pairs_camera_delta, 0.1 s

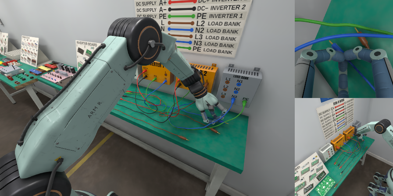R 329 106 650, 57 80 18, -64 30 71, 0, tips 0 -6 131, 8 3 133, -9 3 133. Camera 519, -6 -81 -58

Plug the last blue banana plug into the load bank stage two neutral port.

grip=+1 thumb thumb_x=+0 thumb_y=+10 thumb_z=-7 index index_x=-19 index_y=-9 index_z=-16 middle middle_x=+18 middle_y=-9 middle_z=-16
